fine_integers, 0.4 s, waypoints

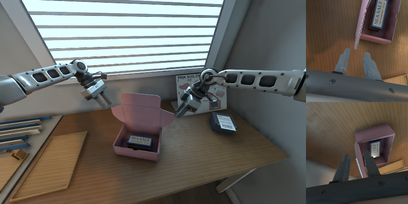R 503 -97 208, 3 42 -91, -99 10 2, 30. L 541 276 211, -6 -42 -91, -99 11 2, 31. Base. Camera 127 5 547, 80 5 -59, 6 -100 0
50254,-9725,20841,-18688,20806,4364,3049,54060,27618,21092,18613,-20649,3950,3055,0,0,0

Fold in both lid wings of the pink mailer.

50433,-7715,16833,-18700,20801,4362,3050,53917,26031,16810,18701,-20520,3887,3055,0,3,1
